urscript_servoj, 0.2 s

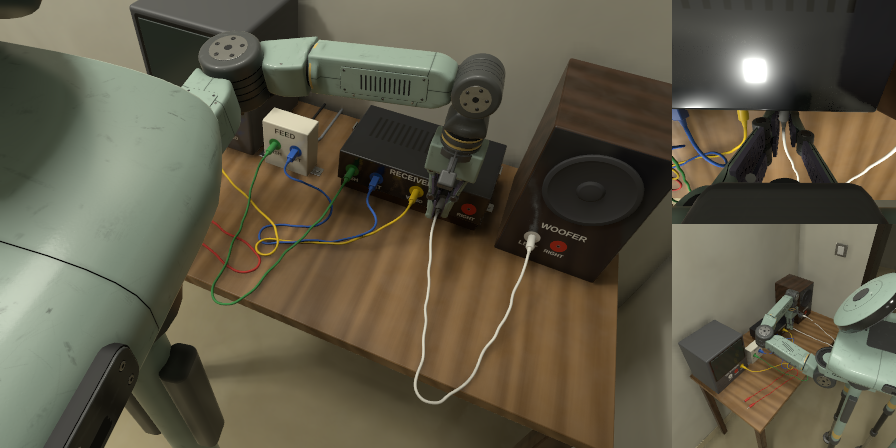R joints 2 100 83 94 81 96 95, 574 -406 851, 1 -1 -100, -20 -98 0, 11. Torso joints 568. Base. Camera -38 -296 1447, 66 8 -75, 19 -98 6
servoj([0.0295, 1.7400, 1.4470, 1.6431, 1.4071, 1.6756, 1.6537])
rq_move(231)
set_torso([0.568])
set_base([0.000, 0.000, 0.0000])

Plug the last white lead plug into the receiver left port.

servoj([0.0298, 1.7404, 1.4470, 1.6417, 1.4062, 1.6759, 1.6548])
rq_move(203)
set_base([0.000, 0.000, -0.0002])
